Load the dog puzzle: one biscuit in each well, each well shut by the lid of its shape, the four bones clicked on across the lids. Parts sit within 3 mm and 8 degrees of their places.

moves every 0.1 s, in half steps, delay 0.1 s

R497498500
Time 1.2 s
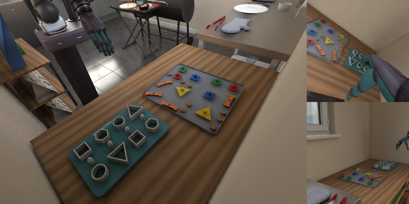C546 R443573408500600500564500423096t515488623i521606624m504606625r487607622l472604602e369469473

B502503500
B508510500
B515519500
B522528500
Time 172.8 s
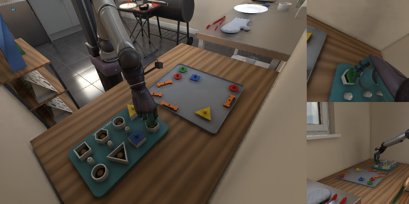C546 R490620344500600499540500408008t515534624i525557626m506556626r490543556l478541551e443534443

hold
R499500502
R499504502500502500500
R499508502
R498512499500504500500
R498512499500504500500
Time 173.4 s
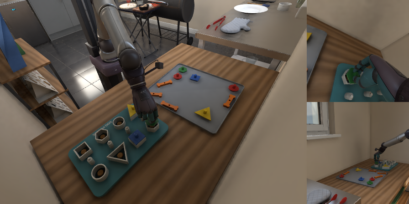C546 R491620344500600500540500408008t515534624i525557626m506556626r490543556l478541551e444534443

R497512500
R497512500
R499512502
R499512502
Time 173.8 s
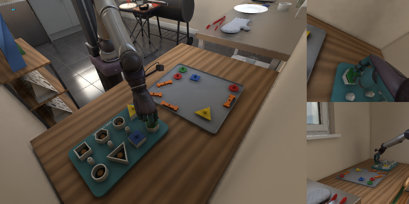C546 R491623344500600500538500407008t515534625i525557626m506556626r490543556l478541551e445535442

R499512502t502512496m500496498
R499512502
hold
hold
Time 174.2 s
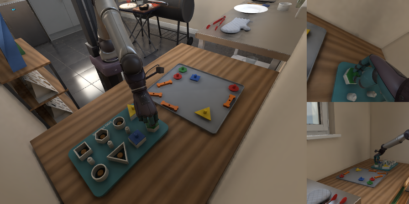C546 R491625344500600500538500407007t515534624i525556626m506556626r490543556l478541551e445536441

hold
Rt501506498i499496498m500498499
R499500502t500500501i500500501m500500501
R499498502t500498500i500502500m500502500
R499494502t500496500i500504500m500504500
R502476504t500492499i500514500m500511499r500499502l500499501
R514458505500502500500t501492500i499511499m500511500r500500504l500498505
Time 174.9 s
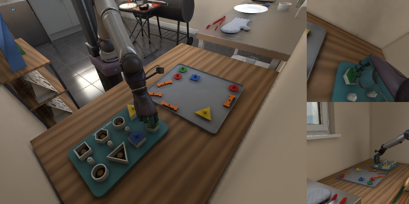C546 R491625344500600500538500407011t514532625i525558626m507557626r490543556l478541551e445536441

R544450514500504500500t501497500i499506499m500507500r500498506
R580456522r500499503
R607470529500504500500t500502500i500498500m500499500r500500502
R619484533500504500500i500499500r500500502l501500502
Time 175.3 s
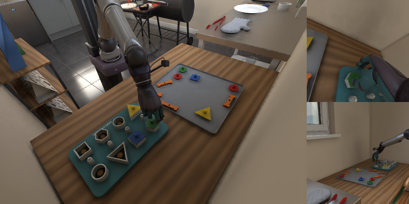C546 R495619345500600500537500407028t515525624i524568625m507568625r490542561l478539555e448535445

R622494535500504500500
R622498535500504500500r500500502e566532507
R622498535500504500500r500500502l500500502
R623500533500504500500
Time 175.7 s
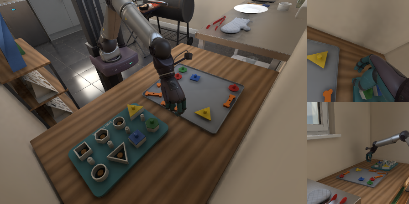C546 R517616351500600500534500406026t515526624i524567625m507567625r490541563l479539557e460539448

R623506533500504500500r500499501l500500502
R616518533500504500500r500499501
R597534529498504499500
R571546521498504499500
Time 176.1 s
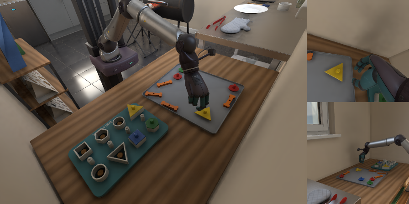C546 R542617358499600501532501405026t515526625i524567625m507567625r490541565l479539559e473548448

R539548511
R515540506
R502524501
R497512500
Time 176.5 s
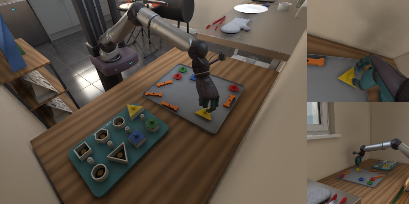C546 R552626361500600500530500405026t515526625i524567625m507567625r490540566l479539560e480555448

hold
hold
R497498500
hold
hold
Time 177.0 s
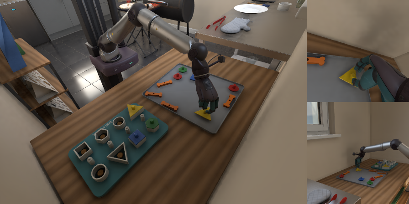C546 R552627361500600500530500405026t515526625i524567625m507567625r490540566l479539560e480556448

hold
hold
R496498499
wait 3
R497514500500502500500
R497528500
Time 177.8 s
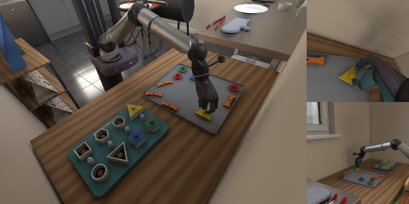C546 R551627360500600500530500405026t515526625i524567625m507567625r490540566l479539560e480556448

R497534500
R497528500
hold
R497506500
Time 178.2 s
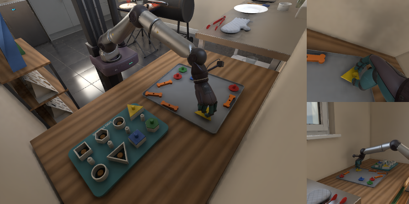C546 R551633360500600500529500404026t515526625i524567625m507567625r490540566l479539560e481557448

hold
hold
hold
Rt500505500i500495500m500495500
hold
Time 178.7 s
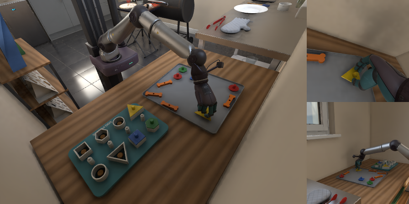C546 R551634360500600500529500404026t515526625i524567625m507567625r490540566l479539560e482558448

Rt500505500i500495500m500495500
Rt500505500i500495500m500495500
Rt500505500i500495500m500495500
Rt500505500i500495500m500495500
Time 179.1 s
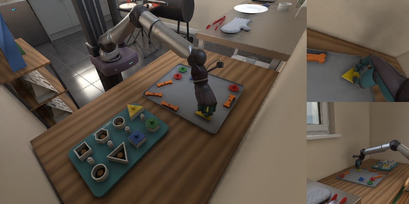C546 R551634360500600500529500404014t515532625i524561625m507561625r490540566l479539560e482558448

Rt500500499i500499500m500494500
Rt500505498i499498499m500498499
Rt501510497i499496499m499497498r500500498l500500498
Rt501513496i499496498r500500497l501500497
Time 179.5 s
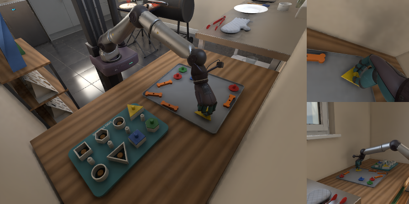C546 R551634360500600500529500404010t515533624i524558625m507557626r490540566l479539560e482558448

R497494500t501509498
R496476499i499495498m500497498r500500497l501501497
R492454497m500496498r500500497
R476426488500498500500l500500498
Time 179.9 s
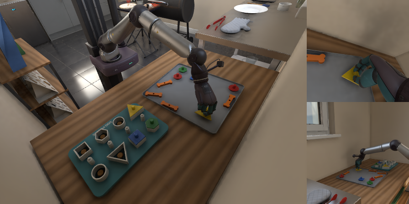C546 R551632360500600500529500404008t515535624i524559625m506557625r490540562l479540556e481557448

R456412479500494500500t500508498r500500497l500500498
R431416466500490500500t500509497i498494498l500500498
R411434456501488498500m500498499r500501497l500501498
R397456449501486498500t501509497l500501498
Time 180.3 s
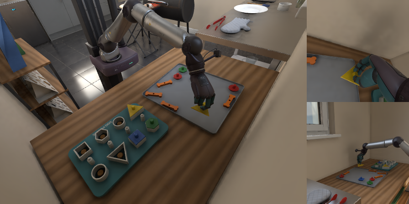C546 R545619357500600500532500405008t515535624i524559625m506556625r490540559l479540554e475551447

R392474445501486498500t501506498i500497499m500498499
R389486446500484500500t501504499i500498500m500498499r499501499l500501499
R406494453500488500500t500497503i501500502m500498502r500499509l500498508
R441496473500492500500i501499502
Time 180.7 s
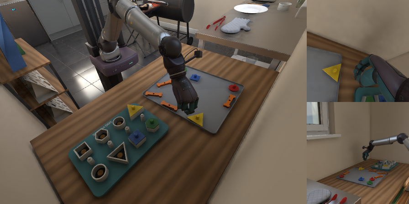C546 R524613346500600500541500409000t516544622i523554624m506553623r490542557l478541552e462544442

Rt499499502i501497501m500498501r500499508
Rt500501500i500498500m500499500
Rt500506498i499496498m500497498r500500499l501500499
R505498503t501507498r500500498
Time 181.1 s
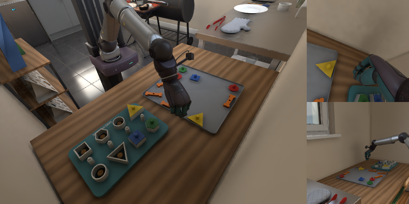C546 R520613343500600500544500410000t515541624i524552626m506552625r490540566l478539560e457542440

R522498511500506500500t500500499i500503499m500502499r500500499
R542500520500512500500t500490501i501511501m500511501r500500501
R559502527500518500500t500484501i501513501m500515501l500500501
R566508532500522500500i500512501
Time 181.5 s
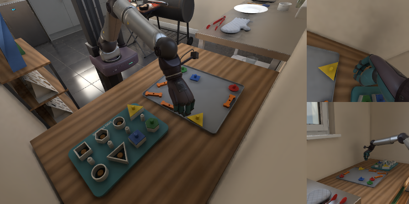C546 R524613346500600500539500408005t515538624i524558625m506557625r490540565l479539559e460543441

R566520532500524500500t500492500
R561532528499526502500
R548550522499526502500
R533558516500524500500
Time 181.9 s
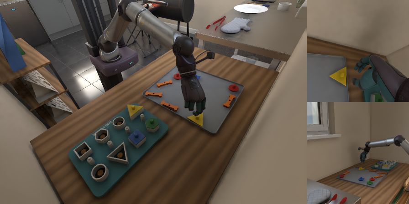C546 R536617351500600500525500403025t515527625i524567626m506567626r490540566l479539560e471548445

R516554509498520499500
R505538503498514499500
R497522500500508500500
R497510500500504500500
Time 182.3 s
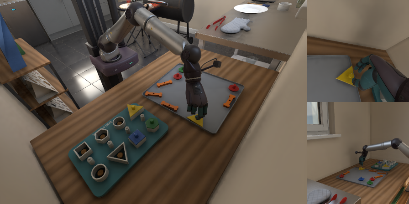C546 R539626352500600500514500401025t515527625i524567626m506567626r490540566l479539560e478554447

hold
hold
R497500500
hold
hold
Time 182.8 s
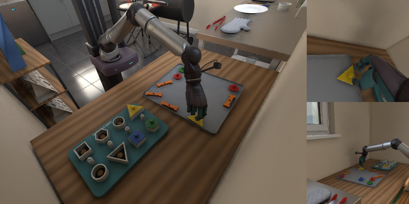C546 R539627352500600500513500401025t515527625i524567626m506567626r490540566l479539560e479555447

R503514502
R508528506
R507534505
R503528502
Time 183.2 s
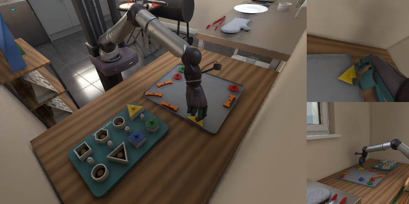C546 R540630353500600500513500401025t515527625i524567626m506567626r490540566l479539560e480556447

R499516502
hold
R497500500
hold
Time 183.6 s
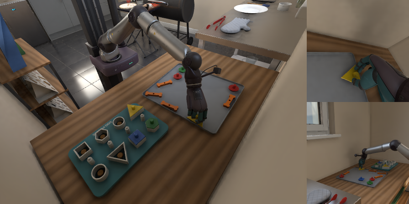C546 R541634353500600500513500401025t515527625i524567626m506567626r490540566l479539560e481558447

hold
Rt500506500i500493500m500494500
hold
Rt500506500i500493500m500494500
Rt500505500i500493500m500494500
Rt500505500i500493500m500494500
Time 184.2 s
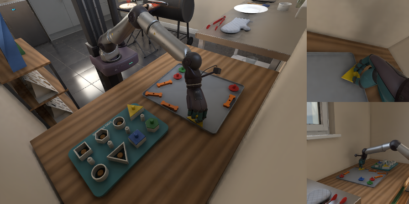C546 R541634353500600500513500401015t515532625i524561626m506562626r490540566l479539560e481558447

Rt500500499i500498499m500494500
Rt500499499
Rt501507498i499494498m500498498
Rt501513497i499492498m500498498r500500497l500500498
